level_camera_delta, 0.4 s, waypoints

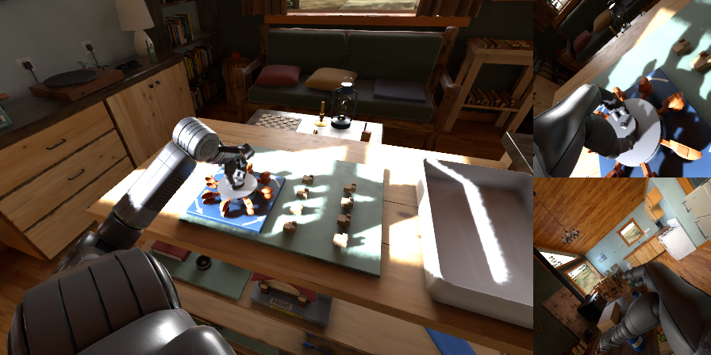R 493 -67 -123, 73 9 68, 68 -23 -70, 96, tips 15 -12 123, 21 106 124, 4 106 125, -13 107 122, -28 104 102. L -102 458 545, 2 100 2, -32 2 -95, 31, tips 15 -23 124, 23 -69 126, 6 -69 125, -10 -43 56, -22 -42 51. Base. Head 49 38. Camera 534, -3 64 77, 100 4 0

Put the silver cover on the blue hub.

R500500500500500500500 L501504501500500500485t500498499i500501499m500501499r500500500l500500500 B500500500 E496499
